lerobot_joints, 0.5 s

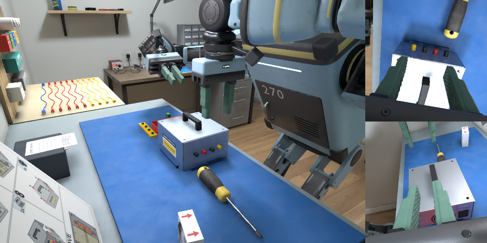R joints 105 59 -64 114 -47 51 -48, 467 -109 198, 0 93 -37, 100 0 0, 19. L joints 146 28 -98 103 -67 89 -16, 465 94 167, 0 -1 -100, 100 0 0, 50. Torso joints 357. Base. Camera 775 509 365, -43 -81 -40, -88 47 -1
{"right_j1.pos": 105.0, "right_j2.pos": 58.9, "right_j3.pos": -63.9, "right_j4.pos": 114.2, "right_j5.pos": -47.0, "right_j6.pos": 51.4, "right_j7.pos": -47.9, "right_grip.pos": 17, "left_j1.pos": 146.4, "left_j2.pos": 28.0, "left_j3.pos": -98.2, "left_j4.pos": 103.4, "left_j5.pos": -66.9, "left_j6.pos": 88.8, "left_j7.pos": -16.4, "left_grip.pos": 46, "t1.pos": 357.1, "forward.pos": 0.0, "left.pos": 0.0, "turn_left.pos": 0.0}

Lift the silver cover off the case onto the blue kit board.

{"right_j1.pos": 105.1, "right_j2.pos": 58.7, "right_j3.pos": -64.0, "right_j4.pos": 114.2, "right_j5.pos": -47.2, "right_j6.pos": 51.3, "right_j7.pos": -47.6, "right_grip.pos": 17, "left_j1.pos": 146.5, "left_j2.pos": 28.3, "left_j3.pos": -98.1, "left_j4.pos": 103.7, "left_j5.pos": -66.9, "left_j6.pos": 88.7, "left_j7.pos": -16.4, "left_grip.pos": 46, "t1.pos": 357.1, "forward.pos": 11.9, "left.pos": -67.8, "turn_left.pos": 0.6}
